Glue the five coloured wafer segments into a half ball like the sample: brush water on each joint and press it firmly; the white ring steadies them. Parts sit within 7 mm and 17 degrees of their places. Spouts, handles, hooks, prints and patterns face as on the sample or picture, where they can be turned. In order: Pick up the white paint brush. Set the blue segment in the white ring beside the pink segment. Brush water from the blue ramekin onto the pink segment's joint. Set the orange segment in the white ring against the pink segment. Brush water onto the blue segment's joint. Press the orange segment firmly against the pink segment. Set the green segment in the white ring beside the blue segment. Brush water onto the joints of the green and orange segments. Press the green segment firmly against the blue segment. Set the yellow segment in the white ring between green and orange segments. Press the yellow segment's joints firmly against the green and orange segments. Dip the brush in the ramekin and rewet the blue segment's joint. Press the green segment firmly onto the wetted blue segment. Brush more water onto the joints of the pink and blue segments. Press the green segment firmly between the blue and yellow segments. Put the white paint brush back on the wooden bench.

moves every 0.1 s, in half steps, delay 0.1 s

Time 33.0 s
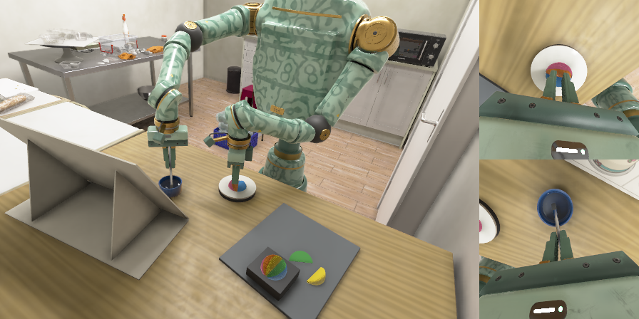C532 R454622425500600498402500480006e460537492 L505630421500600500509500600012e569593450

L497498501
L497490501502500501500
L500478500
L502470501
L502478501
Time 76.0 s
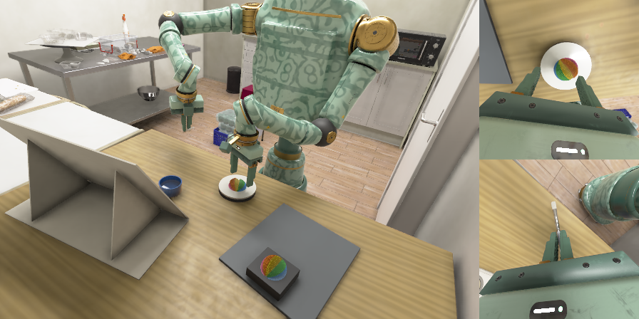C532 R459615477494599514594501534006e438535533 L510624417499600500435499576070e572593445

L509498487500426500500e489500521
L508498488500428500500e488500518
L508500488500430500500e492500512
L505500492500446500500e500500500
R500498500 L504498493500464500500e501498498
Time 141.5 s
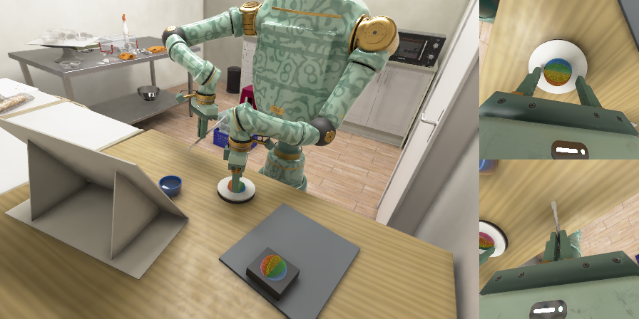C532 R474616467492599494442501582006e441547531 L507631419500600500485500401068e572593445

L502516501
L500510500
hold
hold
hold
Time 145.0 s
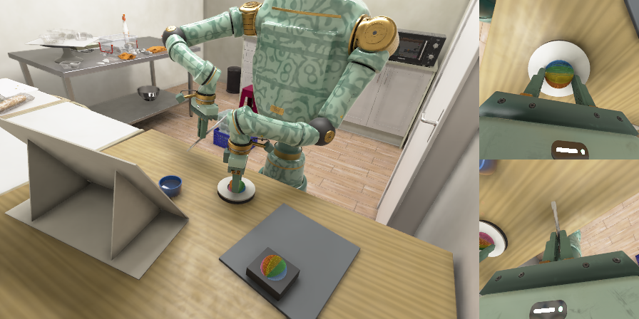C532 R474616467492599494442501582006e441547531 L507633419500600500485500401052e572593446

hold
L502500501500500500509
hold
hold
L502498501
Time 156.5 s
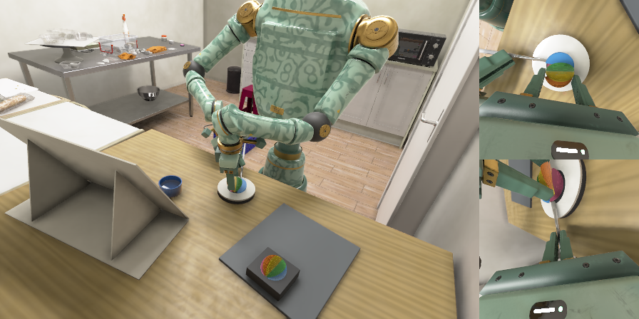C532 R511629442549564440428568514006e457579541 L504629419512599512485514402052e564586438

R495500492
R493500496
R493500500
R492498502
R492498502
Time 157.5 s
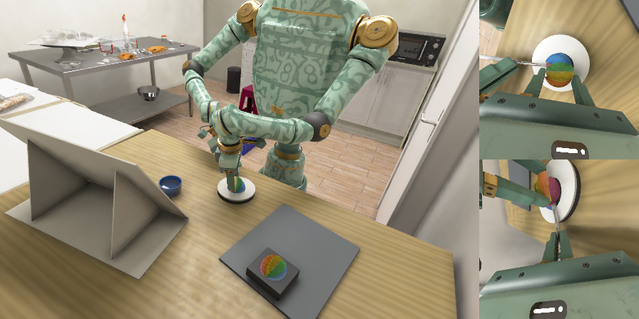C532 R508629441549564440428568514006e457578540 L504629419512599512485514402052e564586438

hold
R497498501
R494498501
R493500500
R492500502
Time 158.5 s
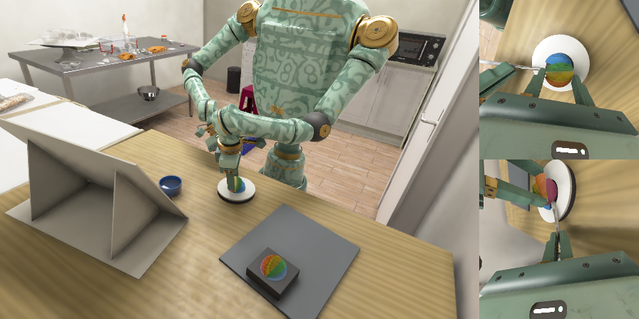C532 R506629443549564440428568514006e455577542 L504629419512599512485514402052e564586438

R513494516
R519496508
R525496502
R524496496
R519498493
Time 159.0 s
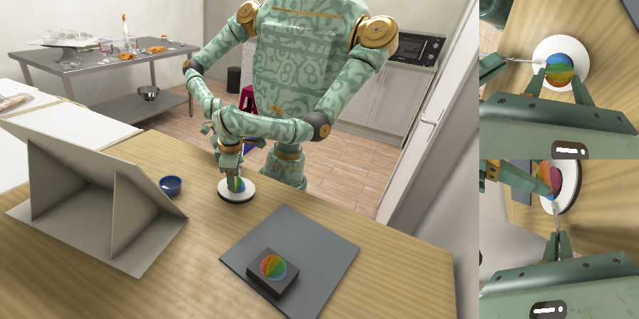C532 R510628445549564440428568514006e456578544 L504629419512599512485514402052e564586438

R510498492
R504500491
R499500490
R498500492
R499500494
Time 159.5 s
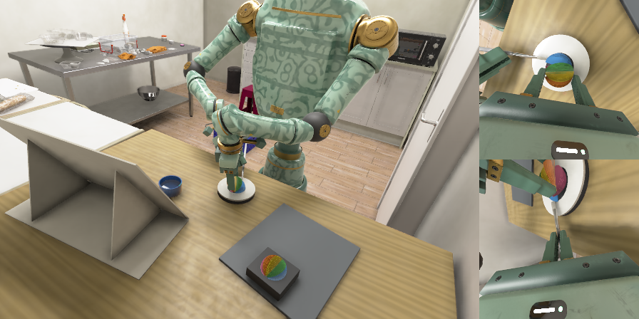C532 R512628443549564440428568514006e457579542 L504629419512599512485514402052e564586438

R499500497
hold
R500498500
hold
hold
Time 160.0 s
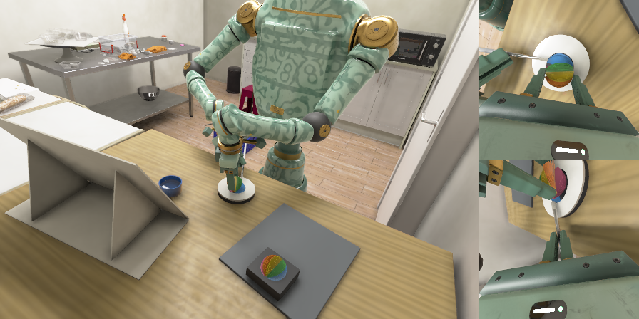C532 R511628442549564440428568514006e457579541 L504629419512599512485514402052e564586438

hold
R500498507
R500496514
R495492526
R485488533
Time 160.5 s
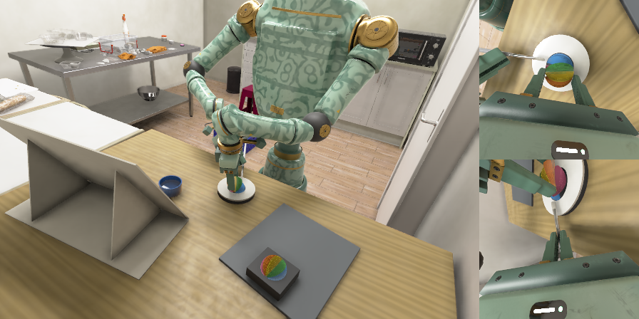C532 R511627444549564440428568514006e457579543 L504629419512599512485514402052e564586438

R466482533
R448480528500498500500
R435478515502494504500
R431480503508488510500
R429482487513482516500
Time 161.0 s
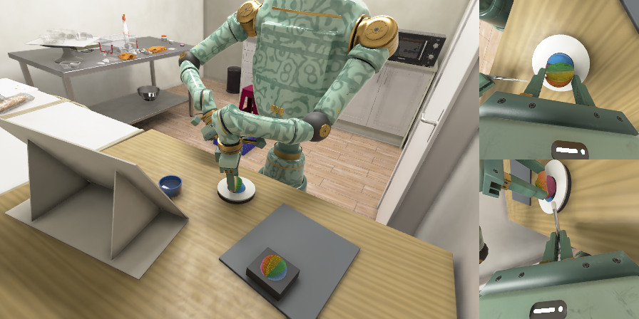C532 R499623451549565442426566512006e451572550 L504629419512599512485514402052e564586438

R430484476519476522500
R433482468521474526500
R435482465522474529500
R436482463522474529500
R437482461522476529500
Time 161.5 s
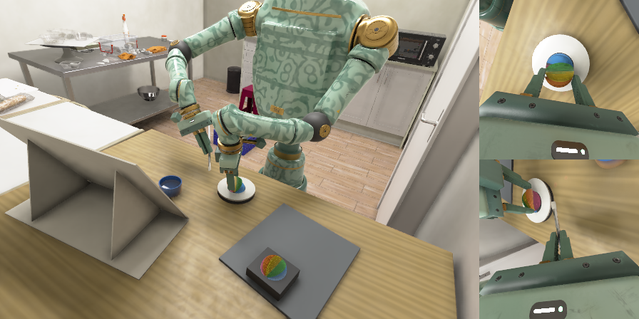C532 R481618443543583466412547504006e445559535 L504629419512599512485514402052e564586438

R440482461521478530500
R441482462520478532500
R443482463520478532500
R446484462520480532500
R449484462517482533500
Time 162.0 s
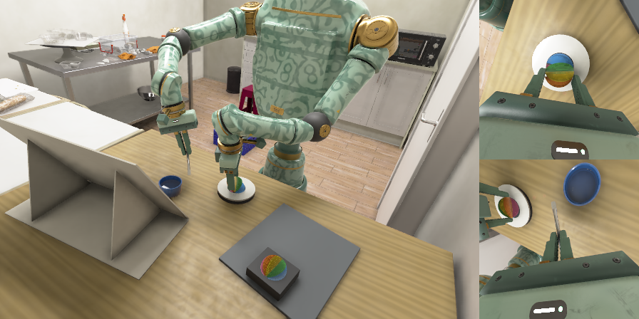C532 R463614432520598492402520490006e449543507 L504629419512599512485514402052e564586438

R451488461517484533500
R460500469513486528500
R472514477510490521500
R484534487
R495546497501498506500
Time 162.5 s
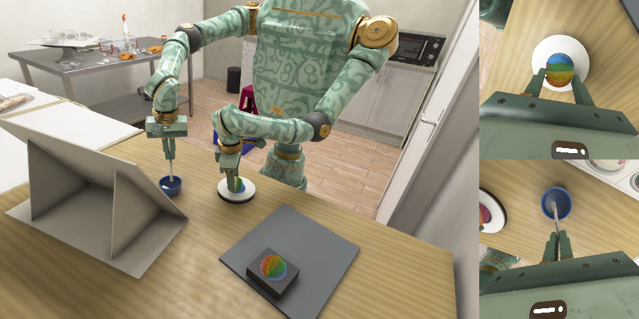C532 R454615425500600504402501480006e461540492 L504629419512599512485514402052e564586438

R500542500
R500528500
R502514501
hold
hold
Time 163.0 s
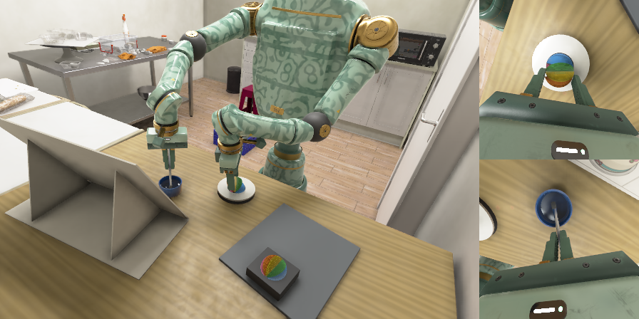C532 R454622425499600504402500480006e463544491 L504629419512599512485514402052e564586438

R502488501
R502474501
R502458501
R506452506499502494500
R517462514494506487500
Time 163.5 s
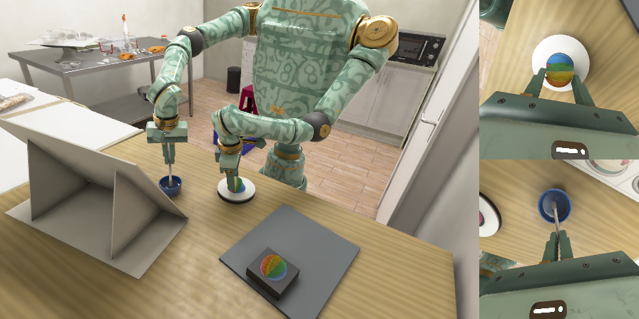C532 R454615425500600503402501480006e460539493 L504629419512599512485514402052e564586438

R531482525490510479500
R544498536485514471500
R552510541483518467500
R558516543481520466500
R561518542479522467500
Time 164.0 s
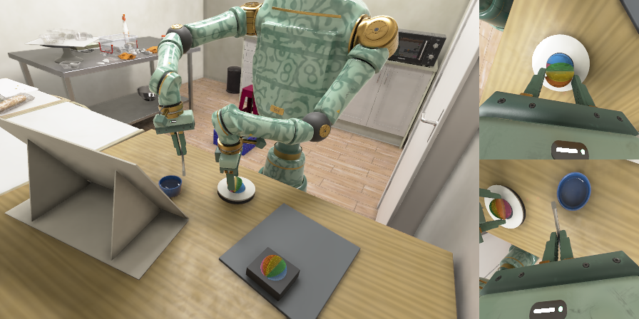C532 R466614434523597489403523492006e448544511 L504629419512599512485514402052e564586438

R564518542479524467500
R564516542479524467500
R565516540478524469500
R568518539478526469500
R570518539476528470500
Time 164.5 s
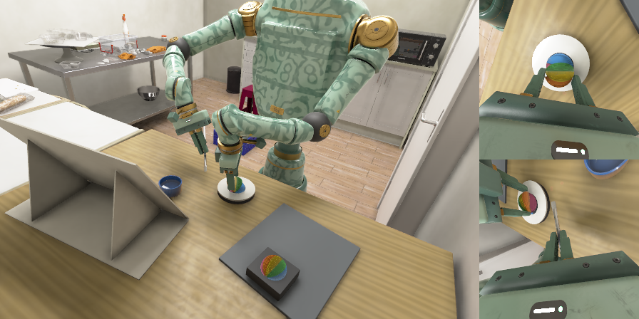C532 R483619444544582463413549506006e444559535 L504629419512599512485514402052e564586438

R573518538478528471500
R573516531480526475500
R573516519483522479500
R573518502490514486500
R570518488494506494500
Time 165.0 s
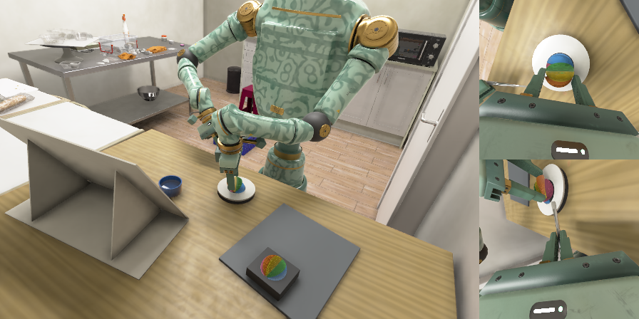C532 R502623451549564441428568514006e451572550 L504629419512599512485514402052e564586438

R560516477
R550516475
R530512479
R514506485
hold
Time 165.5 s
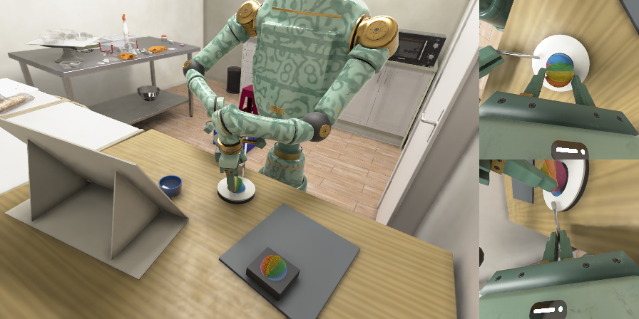C532 R513627445549563440428568513006e457579544 L504629419512599512485514402052e564586438

hold
hold
R500498493
R498500484
R497502479
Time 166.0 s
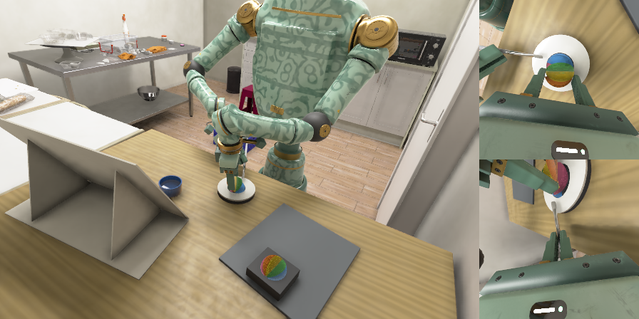C532 R513627443549563440428568513006e457579542 L504629419512599512485514402052e564586438

R496502476
R495502475
R492504476
R493504478500502500500
R494504484
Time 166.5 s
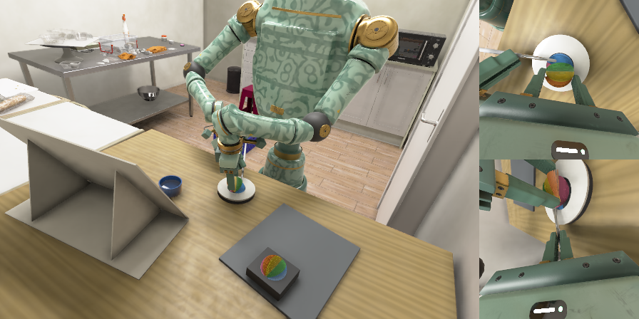C532 R511628438549564440428568513006e458579537 L504629419512599512485514402052e564586438

R498506492
R502508497
R504506498
R501504496
R497500493
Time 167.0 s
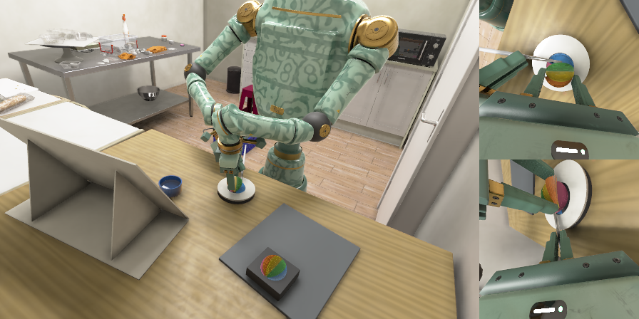C532 R511629435549563439428568514006e459580535 L504629419512599512485514402052e564586438

R494496494
R496498495
R501504496
R503504495
hold
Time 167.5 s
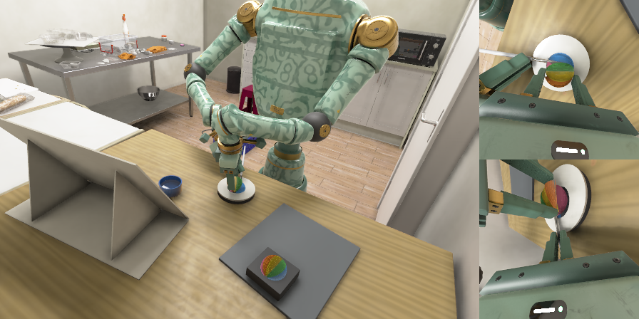C532 R510630434549563440428568514006e459580534 L504629419512599512485514402052e564586438

R501496503
R500492512
R501494520
R502498525
R504502519
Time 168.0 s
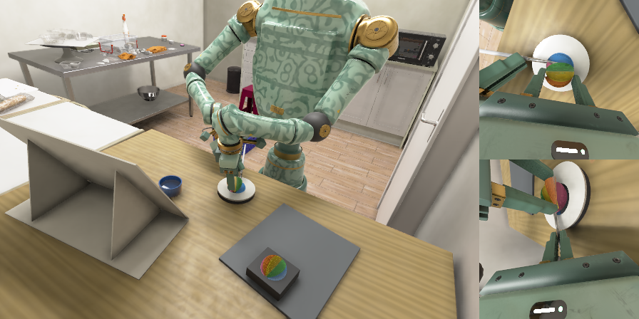C532 R510629437548564440428568514006e459579536 L504629419512599512485514402052e564586438

R506506509
R504506501
R502502497e495494492
R501492496e494492491
R503486492
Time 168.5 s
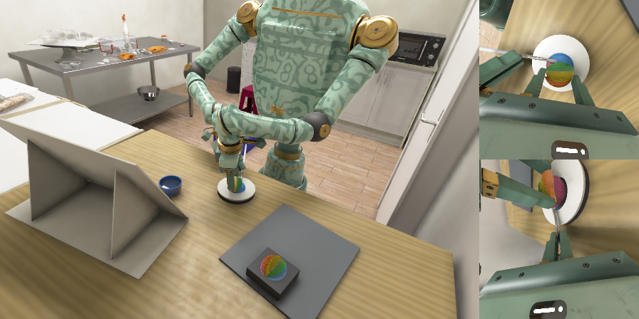C532 R511630438548563440428568514006e458579537 L504629419512599512485514402052e564586438

R508490491
R511498490
R508500491
R503500492
R497496498
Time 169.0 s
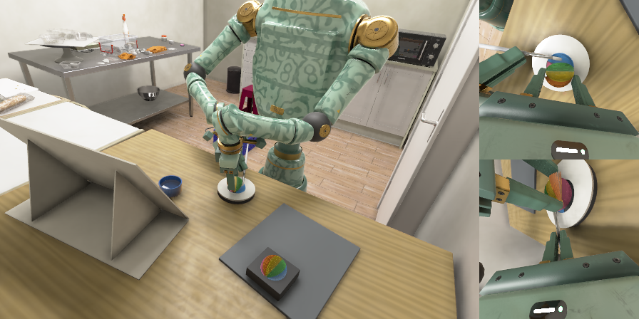C532 R513628435549564440428568514006e459579535 L504629419512599512485514402052e564586438

R495492504
R497494519
R499498531
R501500524
hold
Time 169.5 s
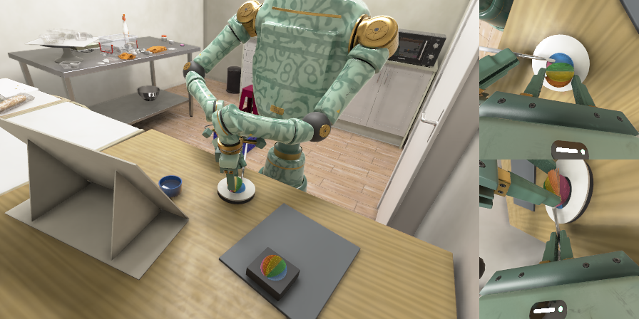C532 R512627440548564440428568514006e458579539 L504629419512599512485514402052e564586438

hold
hold
hold
R505500503
R508500503 L502500501498500499500
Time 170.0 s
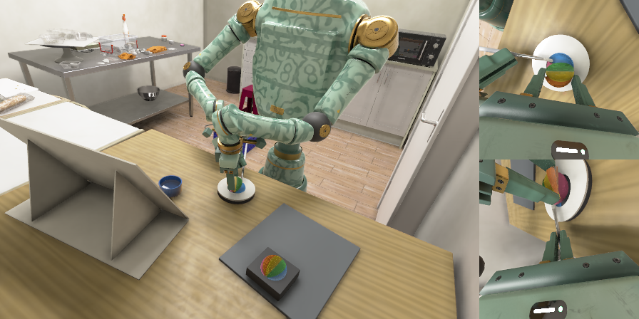C532 R512627440549564440428568514006e457579539 L504629419512599512485514402052e564586438

L502500501496500499500
L501500503494500498500
L501500503492500497500
L501502503492500497500
L502502501491500499500
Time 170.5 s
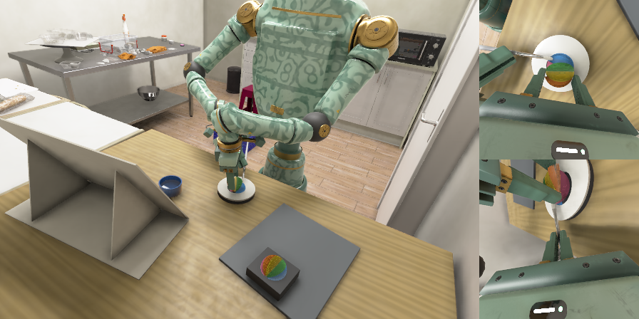C532 R513628440549564440428568514006e458579539 L504629419513599507485509402052e564586439

L502502501491500499500
L502500501489500498500
L501500503489500498500
R502500501 L502500501491500499500
L503502502494500498500
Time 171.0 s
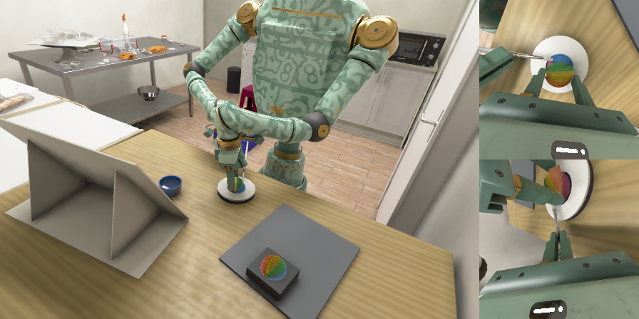C532 R513628440549564440428568514006e458579539 L504630420515599498485500401052e564587441

L503502502496500499500e503500495
L502500501497500498500
hold
L500498500500500500500
hold
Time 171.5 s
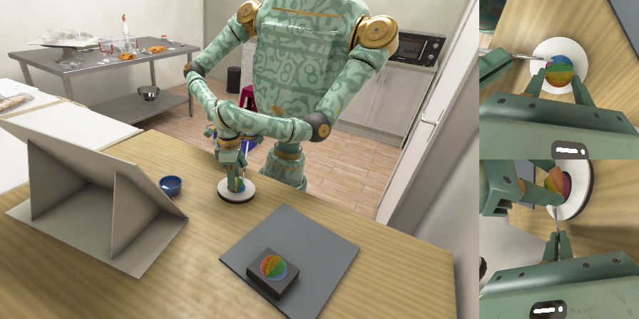C532 R513628440549564440428568514006e458579539 L505630420516599496485498401052e565587440

hold
R500500500
R498502499
R496504499
R494504501
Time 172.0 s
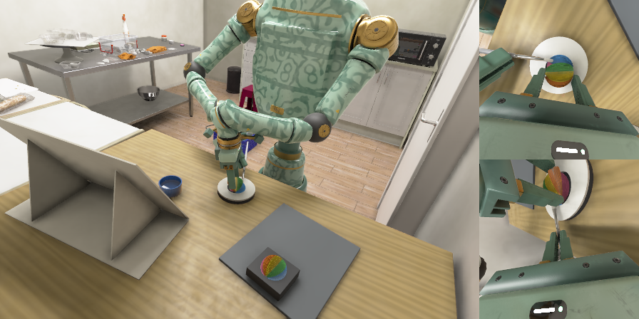C532 R512628440549564440428568514006e458579539 L505630420516599496485498401052e565587440

R496504502
R496502502
R496502502
R494502501
R494502501
